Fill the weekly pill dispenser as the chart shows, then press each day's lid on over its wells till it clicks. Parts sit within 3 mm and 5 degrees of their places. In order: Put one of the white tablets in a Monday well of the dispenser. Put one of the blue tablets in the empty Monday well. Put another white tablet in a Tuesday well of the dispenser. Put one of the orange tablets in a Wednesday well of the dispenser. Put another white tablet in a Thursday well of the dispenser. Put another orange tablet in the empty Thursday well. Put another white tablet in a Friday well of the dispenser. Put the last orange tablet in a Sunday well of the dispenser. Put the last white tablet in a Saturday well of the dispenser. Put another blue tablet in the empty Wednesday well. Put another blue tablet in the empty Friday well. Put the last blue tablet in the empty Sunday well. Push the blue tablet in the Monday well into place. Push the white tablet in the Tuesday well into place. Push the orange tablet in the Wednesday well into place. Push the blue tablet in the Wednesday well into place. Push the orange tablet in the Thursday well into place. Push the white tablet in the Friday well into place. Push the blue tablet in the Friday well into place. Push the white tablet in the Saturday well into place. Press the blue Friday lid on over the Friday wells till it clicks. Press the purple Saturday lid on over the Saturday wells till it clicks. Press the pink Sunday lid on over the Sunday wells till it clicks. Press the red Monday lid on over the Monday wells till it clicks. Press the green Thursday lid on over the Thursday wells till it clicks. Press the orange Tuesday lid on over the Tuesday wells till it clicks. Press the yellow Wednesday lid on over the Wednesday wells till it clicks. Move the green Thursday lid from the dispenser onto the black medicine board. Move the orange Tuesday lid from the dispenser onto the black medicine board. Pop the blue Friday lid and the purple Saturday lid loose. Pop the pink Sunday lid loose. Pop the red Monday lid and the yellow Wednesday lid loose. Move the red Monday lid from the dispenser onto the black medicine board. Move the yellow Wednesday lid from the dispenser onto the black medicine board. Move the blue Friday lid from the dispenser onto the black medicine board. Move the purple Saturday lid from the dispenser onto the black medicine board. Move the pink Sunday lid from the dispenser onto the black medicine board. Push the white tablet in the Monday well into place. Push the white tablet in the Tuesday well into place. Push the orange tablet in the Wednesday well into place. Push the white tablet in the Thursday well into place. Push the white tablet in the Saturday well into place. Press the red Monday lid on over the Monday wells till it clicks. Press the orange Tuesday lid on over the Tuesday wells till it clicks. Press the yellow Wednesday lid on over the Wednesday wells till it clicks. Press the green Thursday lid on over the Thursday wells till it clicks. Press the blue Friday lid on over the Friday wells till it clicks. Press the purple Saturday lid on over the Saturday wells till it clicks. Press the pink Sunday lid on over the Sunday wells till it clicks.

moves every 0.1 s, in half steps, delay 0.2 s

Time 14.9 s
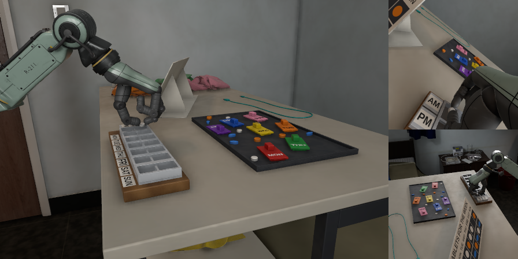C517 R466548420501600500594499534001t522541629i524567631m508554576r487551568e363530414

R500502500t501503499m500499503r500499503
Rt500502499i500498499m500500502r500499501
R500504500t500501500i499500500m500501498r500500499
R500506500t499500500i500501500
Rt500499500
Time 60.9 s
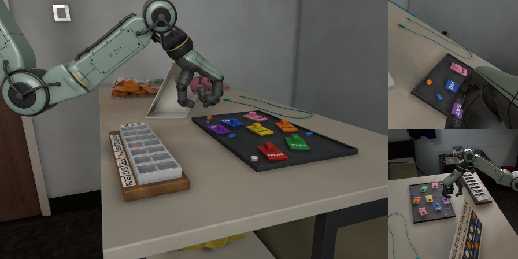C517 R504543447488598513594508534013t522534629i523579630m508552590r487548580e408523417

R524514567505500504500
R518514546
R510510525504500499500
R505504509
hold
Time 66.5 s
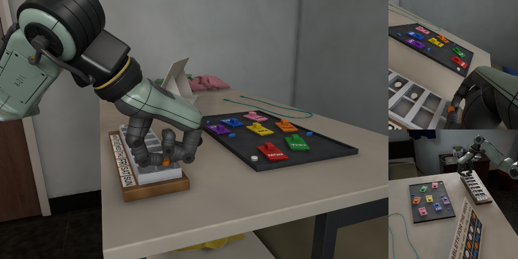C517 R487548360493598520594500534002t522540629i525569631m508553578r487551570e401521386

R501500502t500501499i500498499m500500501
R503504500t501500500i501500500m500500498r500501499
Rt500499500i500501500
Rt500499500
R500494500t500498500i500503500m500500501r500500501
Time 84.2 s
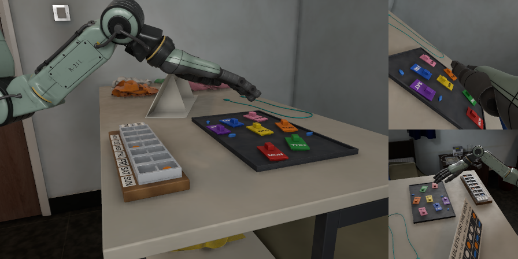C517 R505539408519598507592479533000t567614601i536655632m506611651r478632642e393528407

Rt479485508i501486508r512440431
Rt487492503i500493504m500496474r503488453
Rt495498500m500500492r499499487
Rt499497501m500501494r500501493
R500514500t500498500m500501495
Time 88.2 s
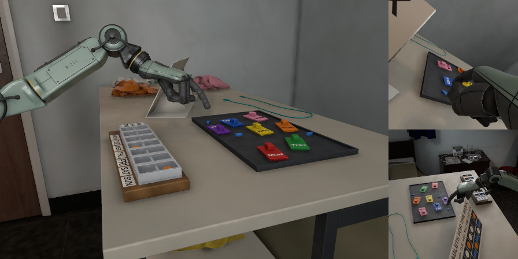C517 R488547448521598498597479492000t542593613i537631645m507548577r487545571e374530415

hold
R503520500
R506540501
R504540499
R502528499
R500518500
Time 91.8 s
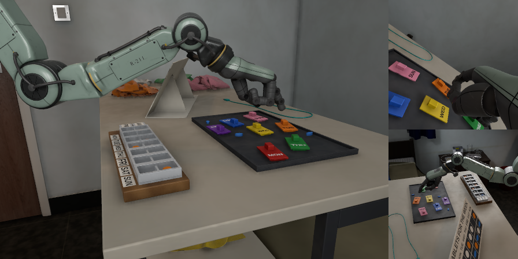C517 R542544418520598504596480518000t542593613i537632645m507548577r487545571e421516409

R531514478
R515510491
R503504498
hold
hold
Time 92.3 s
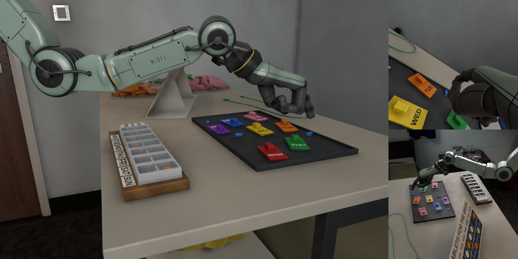C517 R551547411520598503597480515000t542593613i537632645m507548577r487545571e427512407

R503522500500502497500
R506542501
R503542500
R502528499
R499518498
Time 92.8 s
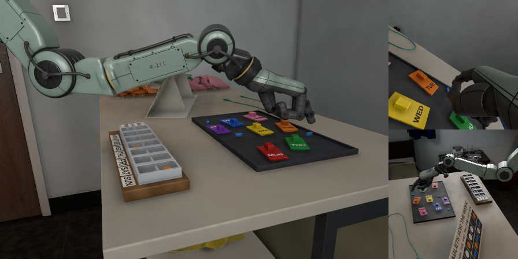C517 R552552411521598503597479514000t542593613i537632645m507548577r487545571e426513408

R499510498500498500500
R497504490500488500500
R497502480500476500500
R496502475500468500500
R498502474500468500500i499498500
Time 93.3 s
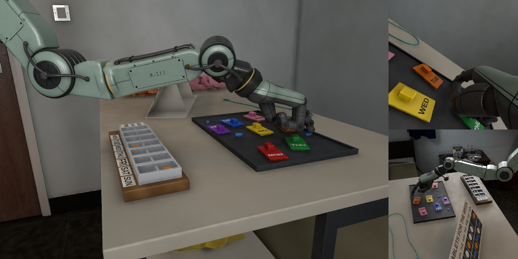C517 R552556408521598505595478523000t542593613i537633645m507548577r487545571e427512405

R499500476501468502500
R498500478500468503500
R501500479498468501500i500498501
R502500480500472500500i500498501
R502496486501484502500
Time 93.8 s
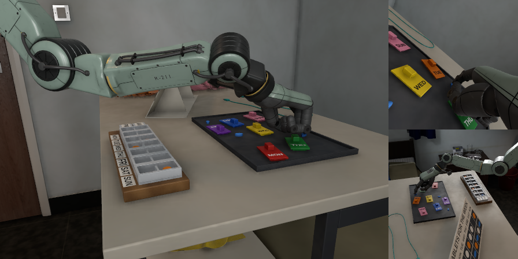C517 R551556402519598511583478551000t542593613i537632644m507548577r487545571e434505397

R499490496501494502500
R498480501
R501470502498502501500i500501500
R505472506497516502500
R510480513496528505500
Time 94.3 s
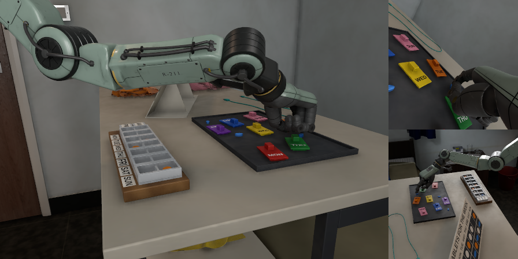C517 R551553401517598513579478557000t542593613i537630645m507548577r487545571e437502395

R514484517498534507500
R515482516496536505500
R514484517496534505500
R514486517498534507500
R515484516498534507500
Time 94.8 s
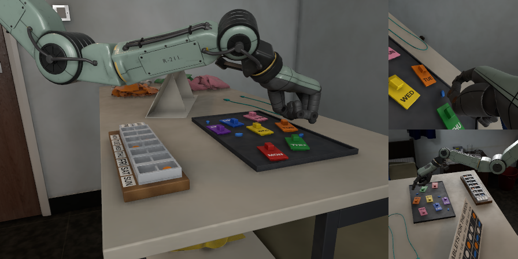C517 R554547404515599506593484533000t542593613i537632645m507548577r487545571e435505402

R515484516498534507500
R515486516498534507500
R514486515499536506500
R515486516499536506500
R514486517499534506500
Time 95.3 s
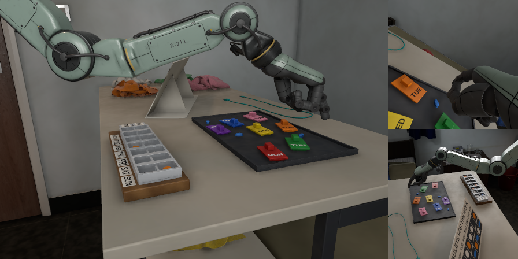C517 R558544408509600501600491501000t542593613i537632645m507548577r487545571e439503409

R515488516501534507500
R515490516501534507500
R516492518501532507500
R515496516501530507500
R510496510500520503500
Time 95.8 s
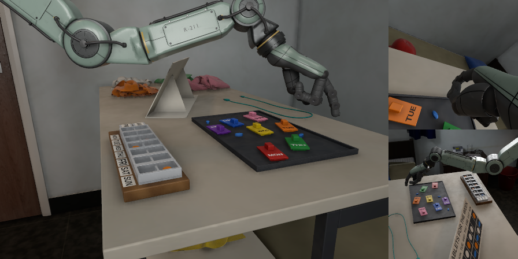C517 R562540412502600500595498468000t542593613i537632645m507548577r487545571e446495416

hold
hold
hold
hold
Rt499492509i497499500m500500501
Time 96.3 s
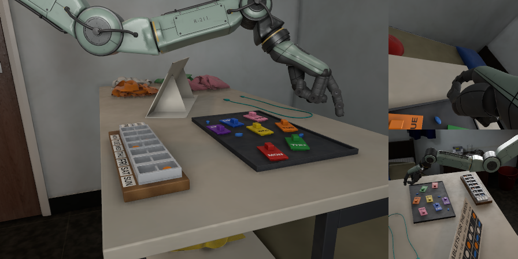C517 R563540414500600500590499457000t542593613i537632645m507548577r487545571e449492418

Rt496468527i492497502m501501504r500500502
Rt489428537i487495503m501501506r500501505
Rt484411526i488495503m501503509r500502507
Rt483431509i491495501m500503508r500503507
Rt488458496
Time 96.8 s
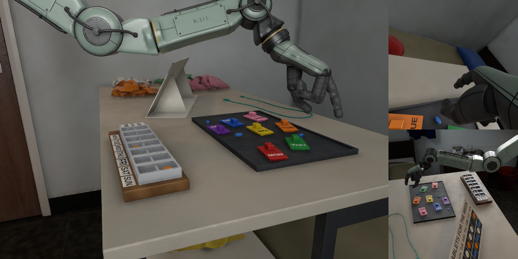C517 R563540414500600500590499457040t532529652i524628648m508549584r487546575e449492418

Rm500502503
hold
Rt499497499
Rt499503501i500501500
R500510500t499507501i499498500
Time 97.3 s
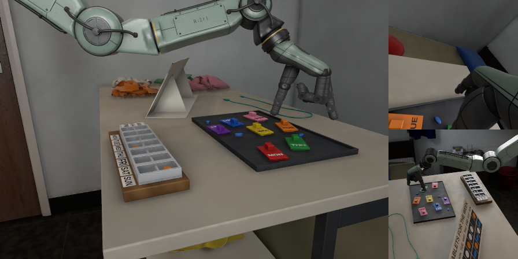C517 R563540414500600500590499457080t520488648i520620650m508553590r487548580e449492418

R500524500t500511501i500494500
R498530501501500502500t500511500i500491500
R500526500t500511500i500490500
R500516500t500510500i500490500
Rt500509499i500490497
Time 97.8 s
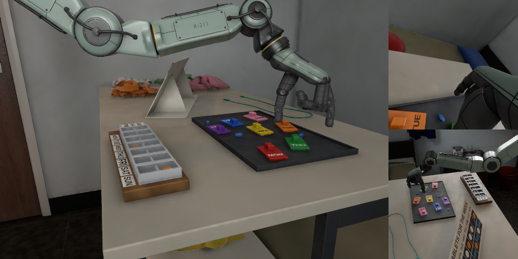C517 R563545414500600500590500457061t520502649i520610650m508553590r487548580e448492418

Rt500510494i500490492
R500500500t501510487i501490487
Rt501510483i502491483
Rt501506488i502491488
Rt501506492i502491494
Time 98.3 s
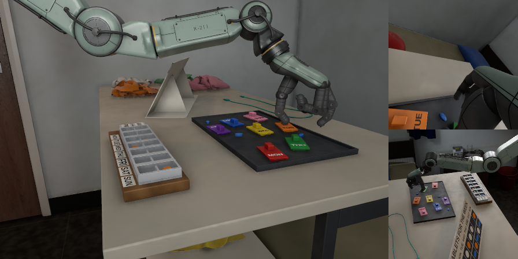C517 R563546414500600500590500457034t521519637i521592636m508553590r487548580e448493418

Rt501507496i501491499
Rt501510498i501490500
Rt501508499i501495500
Rt500506500i500496500
Rt500506500i500498500
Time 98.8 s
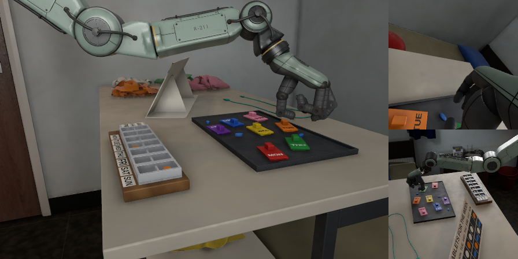C517 R563546414500600500590500457016t522531629i523578631m508553590r487548580e448493418

Rt500497499i500497499m500500499r500500499
Rt500497500i500499500m500499500r499500500
Rt500499500m500500501
Rt500503500m500500501r500500501
Rt500505500
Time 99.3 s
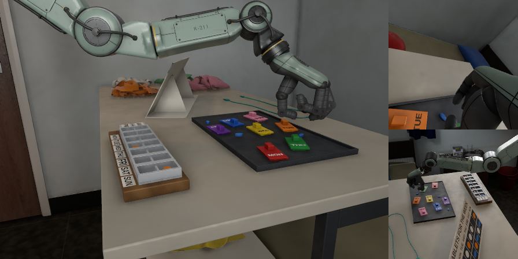C517 R563546414500600500590500457014t522532629i523576631m508552590r486548579e448493418

Rt500501499i500498499m500500499r501500500
Rt500503499i501496498m500500497r500500497
Rt500499500i500499500m500501500r499500500
Rt500501500i500499500m500501500r499500500
R500502500500504500500t500500501i500502501m500500502r500500502
R499512498500516500500
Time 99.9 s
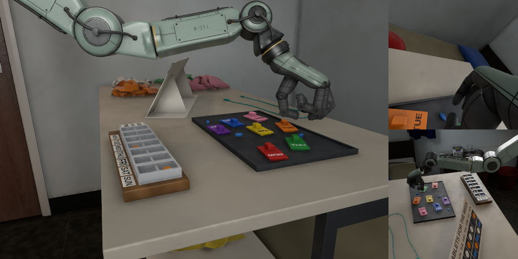C517 R563546414500600500590500457009t522535628i524575630m508553589r486548579e448493418

R497522500499528498500
R497526500499534498500
R497526500500532500500
R498528501500518500500
R500526500
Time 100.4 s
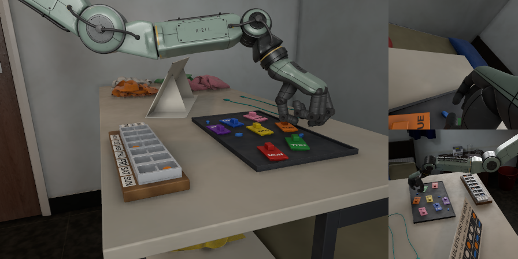C517 R563551414500600500579500439009t522536629i524576630m508552590r487548580e451489421

R499518498
R499510498500500500500
hold
hold
Rt500501500
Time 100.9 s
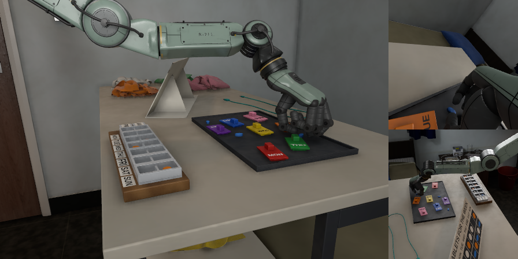C517 R563556414500600500576500435009t522536629i524576630m508552590r487548580e452488421

R500500500t500504500i500496500
Rt500505500i500495500
Ri500495500
Ri501495500
Rt500502500i501495500
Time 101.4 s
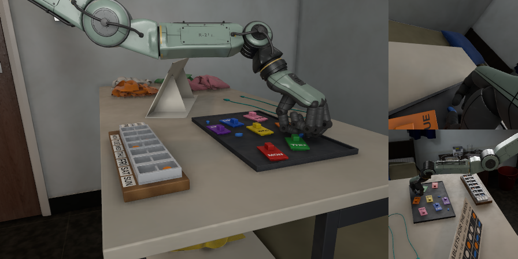C517 R563556414500600500576500435003t522540629i524571631m508552590r487548580e452488421

Rt500502500i501495500
Rt500504500i500495500
Rt500504500i500495500
Rt500500499i500499499
Rt501502498i501497498m500500498r500500498
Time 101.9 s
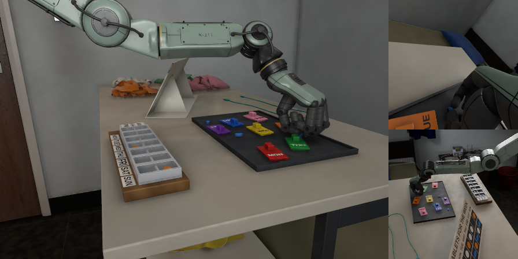C517 R563556414500600500576500435000t522543630i525566632m508552590r487548580e452488421

Rt501504497i501497497m500499496r500500496
Rt501506498i501495498
R500494500t501506497m500500496r500500496
R500482500t500506497m500500496r500500497
R492476499500498500500m500500496r500500497
